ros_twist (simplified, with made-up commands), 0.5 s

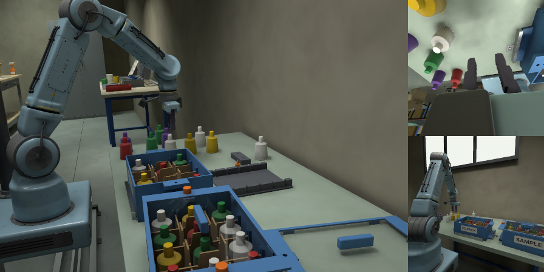R 480 181 141, 1 -1 -100, 0 -100 1, 30. Base. Camera 253 -996 401, 27 93 -25, 95 -29 -4

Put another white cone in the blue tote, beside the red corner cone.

twist: {linear: {x: 0.016, y: 0.180, z: -0.033}, angular: {x: 0.00, y: 0.00, z: 0.00}}
gripper: {position: 0.030}
cmd_vel: {linear: {x: 0.000, y: 0.000}, angular: {z: 0.000}}
